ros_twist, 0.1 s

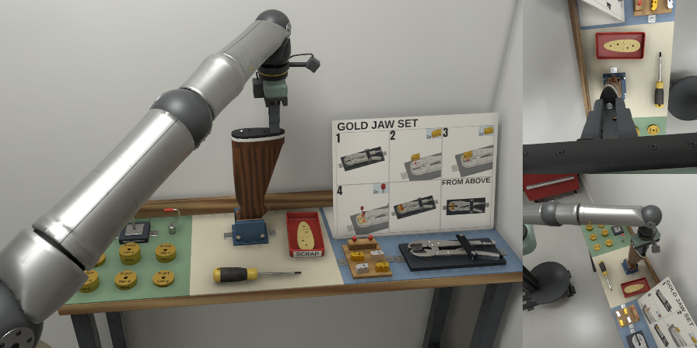R 635 -416 310, 4 -3 -100, -100 0 -4, 15. Camera -435 -286 821, 86 -8 -51, -10 -100 -1

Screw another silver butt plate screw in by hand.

twist: {linear: {x: 0.004, y: 0.001, z: -0.001}, angular: {x: -0.09, y: 0.08, z: 2.02}}
gripper: {position: 0.015}
